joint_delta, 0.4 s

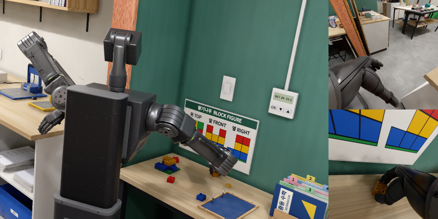R joints 41 43 -53 78 17 -63 105, 629 -340 19, 33 20 -92, 52 -85 0, 28, tips 13 18 104, 20 58 105, 5 58 105, -8 34 55, -18 33 50. L joints -24 130 -4 144 -99 81 51, 289 415 196, 42 40 -82, 85 -48 21, 81, tips 13 10 103, 18 -89 104, 3 -89 105, -11 -90 102, -24 -88 86. Torso joints 704. Base. Camera -1241 -542 790, 93 26 -25, 29 -95 12

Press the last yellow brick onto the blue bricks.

R501501501504501496499483t503530489i498484495m499486495r500500497l501500497 B500500500
